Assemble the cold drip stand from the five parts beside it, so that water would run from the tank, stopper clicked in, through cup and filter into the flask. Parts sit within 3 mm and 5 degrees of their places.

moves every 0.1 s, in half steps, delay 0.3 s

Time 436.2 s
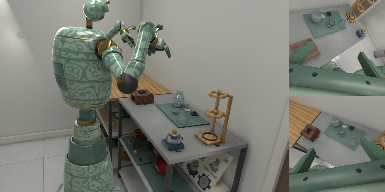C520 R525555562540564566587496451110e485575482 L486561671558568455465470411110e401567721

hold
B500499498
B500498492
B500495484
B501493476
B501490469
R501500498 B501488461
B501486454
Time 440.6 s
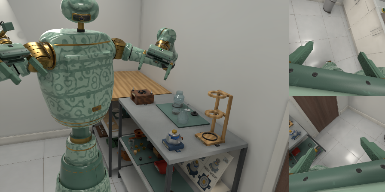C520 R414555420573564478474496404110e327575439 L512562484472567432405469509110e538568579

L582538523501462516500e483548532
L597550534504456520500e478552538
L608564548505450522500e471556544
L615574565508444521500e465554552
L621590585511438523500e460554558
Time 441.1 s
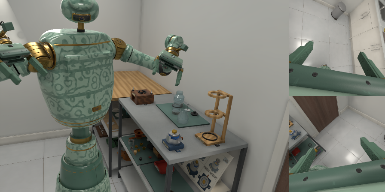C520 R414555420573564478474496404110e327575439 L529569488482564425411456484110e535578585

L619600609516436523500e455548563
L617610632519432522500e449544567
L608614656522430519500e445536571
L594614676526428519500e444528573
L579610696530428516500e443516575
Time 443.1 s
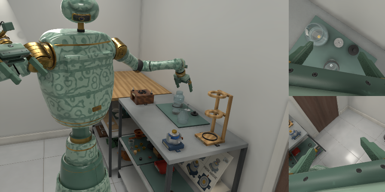C520 R414555420573564478474496404110e327575439 L580626639534589530568499426110e492588641

hold
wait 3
L501500498
hold
hold
L504514497500508500460
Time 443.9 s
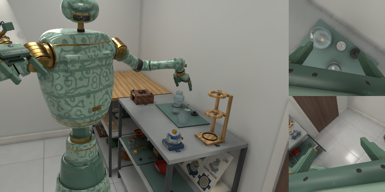C520 R414555420573564478474496404110e327575439 L580625641534588532569500428110e492587642

L510530493500516500460
L516548490500526500460
L520562485499532497470
L524574487499534497500
L526578492498532499500
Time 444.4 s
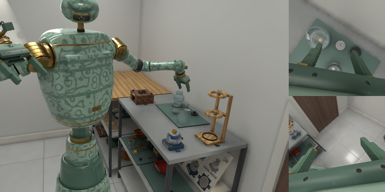C520 R414555420573564478474496404110e327575439 L581629640536588530563500423056e492588641

L525574498500522500500
L522568504501510498500
L519552507499504497500
L515538507
L507520503
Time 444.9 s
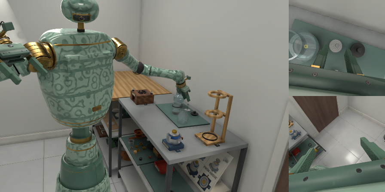C520 R414555420573564478474496404110e327575439 L588649638542588520543500410040e493591638

hold
hold
hold
L500498500500500500460
hold
hold
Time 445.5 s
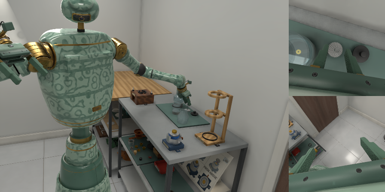C520 R414555420573564478474496404110e327575439 L591656639543588519542499409040e496594635

hold
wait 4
L500488500e498502499
L500468500
L490446498
L474426494500498500500
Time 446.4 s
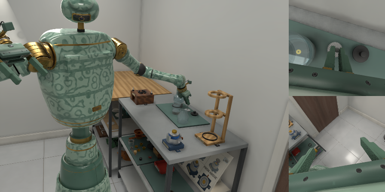C520 R414555420573564478474496404110e327575439 L591655639543588519542499409010e496594635

L457416489e462486529
L443414485499496502500
L430424480499494502500
L418440473
L411466468499496502500
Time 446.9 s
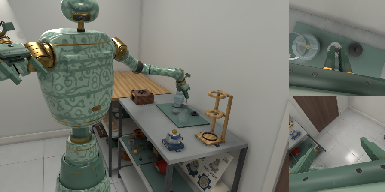C520 R414555420573564478474496404110e327574439 L586640638544588519542499409010e490590640

L417494466499496502500
L436516472499496502500
L464528483
L485526493
L496514498
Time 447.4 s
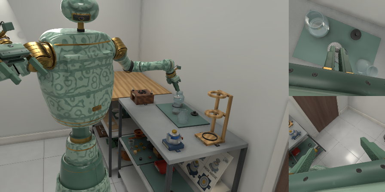C520 R414555420573564478474496404110e327574439 L565628631543588521546499411010e475591645

hold
hold
L511502490
L523504480e529504494
L528506473e536504490
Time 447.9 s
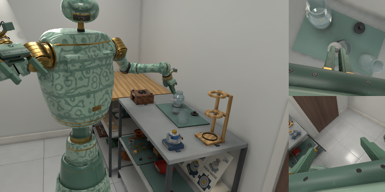C520 R414555420573564478474496404110e327574439 L560632629542588521547499412010e471593644

L528508473
L517514483501500498500
L505518494
L498524499
L500530500
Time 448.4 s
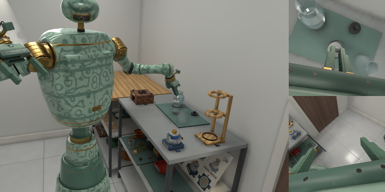C520 R414555420573564478474496404110e327574439 L566634624542588521547499412010e477593643

L500536500
L500540500
L500540500
L498536499
L497530501
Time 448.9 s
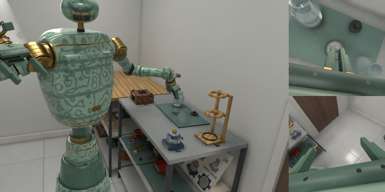C520 R414555420573564478474496404110e327575439 L567641623542588522547499412010e477596641

L499520502
L500508500
hold
hold
hold
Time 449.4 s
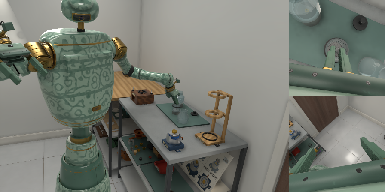C520 R414555420573564478474496404110e327574439 L566650624542588522547499412010e476598640

L500502500500500500510
L500502500500500500508
hold
hold
hold
hold
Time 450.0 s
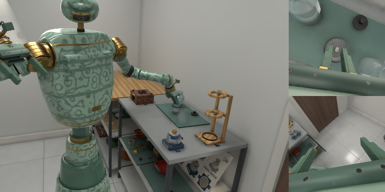C520 R414555420573564478474496404110e327575439 L566650623543588522547499412018e476598640

L496490498
L489474495e494498504
L484462492e493496506
L482458492e492494507
L487466494
L495482497
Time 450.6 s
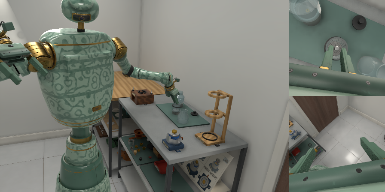C520 R414555420573564478474496404110e327575439 L565647623543588522547499412018e476598640

hold
L500500500
hold
L500498496501502498540
L500494487504504491540
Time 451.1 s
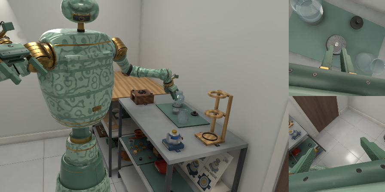C520 R414555420573564478474496404110e327575439 L563641622543588522547499412018e474597642

L498490477506508483540
L496488465507512475527
L497488459510514469500
L496490456511516467500
L497492454511516467500
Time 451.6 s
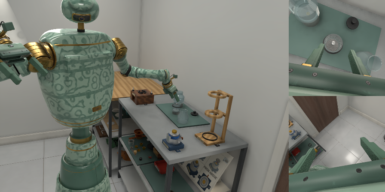C520 R414555420573564478474496404110e327575439 L563640618551583522543498410074e472598641

L495494454511516467500
L495496454512516466500
L495498454510516465500
L494500455509516467500
L493502457509514471500
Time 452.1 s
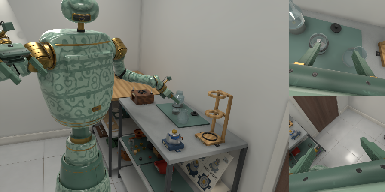C520 R414555420573564478474496404110e327575439 L562638606575562522530497405078e463602639

L495502464509512476500
L496502471507510481500
L497500483504506486500
L499500493
hold
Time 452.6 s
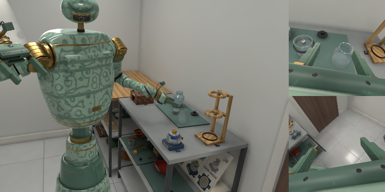C520 R414555420573564478474496404110e327575439 L560638596591539516517500402078e456607634

hold
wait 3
L501498503
hold
L499500502
hold
